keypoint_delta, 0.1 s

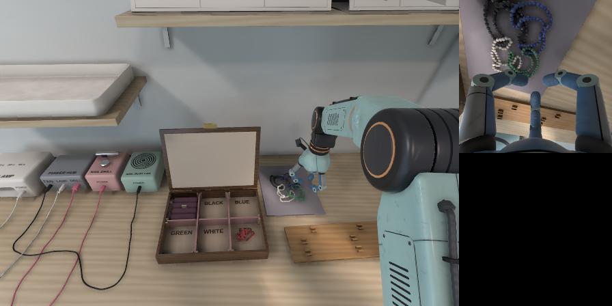R 269 562 517, 0 100 0, 99 0 -14, 27, tips 0 -22 133, 18 11 133, -19 11 132. Base. Head -8 39. Camera 1407, 0 64 77, 100 0 0

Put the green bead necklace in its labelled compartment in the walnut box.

R501524501494500501506500499t500497500i502502500m497501500 E500499
